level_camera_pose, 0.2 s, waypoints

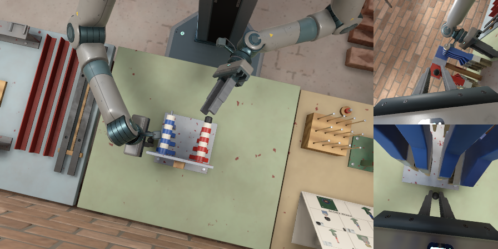R -139 1149 66, 20 98 -5, -21 -1 -98, 21. L 60 919 145, -52 -19 -83, -48 87 11, 34. Base. Camera 1166, -1 99 11, 100 1 0
R465787267520598495479499402021 L515730286448481417452587511034 B500500500

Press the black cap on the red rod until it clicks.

R465787267520598495479500402000 L515730285448481417452587511034
